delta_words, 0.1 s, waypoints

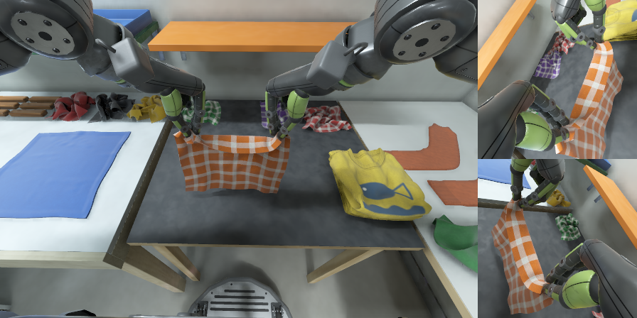R 79 230 278, -2 100 1, -65 -2 76, 0, tips 18 38 125, 23 52 126, 8 49 126, -10 43 56, -22 42 51. L -92 230 282, 0 100 1, -68 1 -73, 0, tips 15 -35 126, 24 -50 125, 7 -50 127, -10 -43 56, -22 -42 51. Base. Camera 470, 0 75 66, 100 0 0

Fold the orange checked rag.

R down 1 away 1 cw 1t499520492i498491496m497490494r500500500l501499501 L down 1 tipaway 0t502478492i498508497m498512494r500500500l501501500 B500500500
